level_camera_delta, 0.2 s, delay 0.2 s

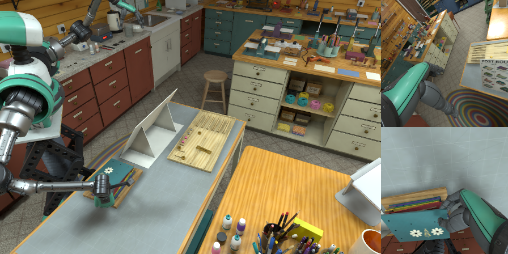R -352 886 681, -34 45 82, 8 89 -45, 16, tips 15 31 125, 24 62 126, 6 63 125, -10 40 66, -21 39 60. L -316 391 1387, 0 100 0, -94 0 -33, 96, tips 15 12 123, 21 -106 124, 4 -106 125, -13 -107 122, -28 -104 102. Base. Camera 977, 1 61 79, 100 -1 0

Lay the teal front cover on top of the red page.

R500497500508500503487t501511497i499494498m500495498r500500498l500500498 L500500500500500500500 B500500500
